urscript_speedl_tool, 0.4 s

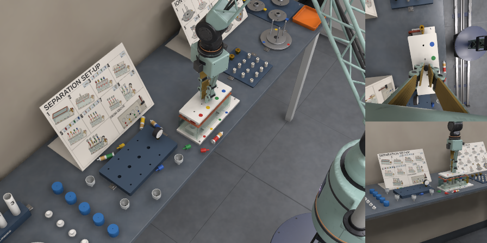R 106 1341 1198, 0 100 0, 62 1 -79, 14. Camera 1492, 1 78 62, 100 -1 0

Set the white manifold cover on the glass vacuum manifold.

speedl(in_tool([-0.001, 0.000, 0.017, 0.00, 0.00, 0.02]), a=5)
rq_move(255)
